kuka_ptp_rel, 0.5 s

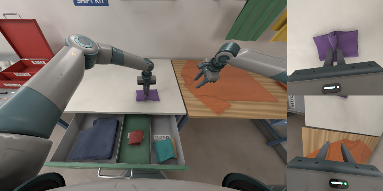R joints 90 61 -88 112 75 -79 -38, 635 -361 352, 33 0 -94, 94 0 33, 50. L joints 97 3 -124 73 108 -61 67, 665 -21 208, 0 0 -100, 6 -100 0, 12. Torso joints 693. Base. Head 0 49. Camera 135 -2 796, 66 0 -75, 0 -100 0

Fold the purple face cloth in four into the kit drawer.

L: PTP_REL {A1 3.82, A2 0.71, A3 2.47, A4 3.21, A5 1.16, A6 -2.82, A7 -0.09}
L: GRIP(6.2)
